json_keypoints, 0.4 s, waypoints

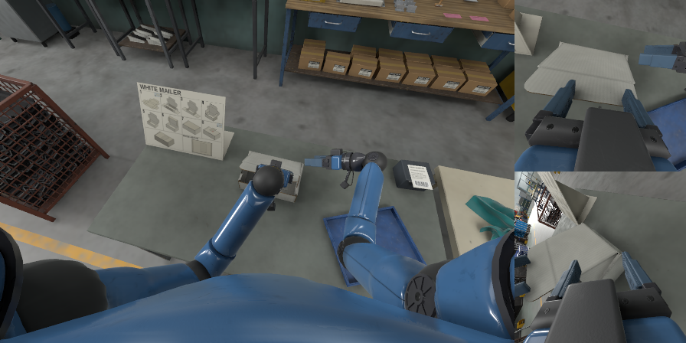R 581 -226 151, 39 76 -51, 55 -64 -53, 78. L 480 -66 224, 60 -17 -78, -28 -96 0, 88. Base. Head 0 58. Camera 98 0 841, 53 0 -85, 0 -100 0
{"right": {"points": [534.1, -317.5, 212.5, 554.1, -194.4, 177.2, 608.2, -257.3, 124.8]}, "left": {"points": [408.3, -45.0, 317.7, 464.6, -118.0, 223.7, 495.1, -13.9, 223.7]}, "base": [0.0, 0.0, 0.000], "head": [0.001, 1.013]}

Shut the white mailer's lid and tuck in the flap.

{"right": {"points": [593.3, -271.8, 196.6, 590.8, -145.5, 169.7, 648.6, -193.2, 110.2]}, "left": {"points": [391.2, -39.7, 263.4, 425.7, -106.2, 155.1, 456.0, -2.1, 155.1]}, "base": [0.0, -0.2, 0.001]}
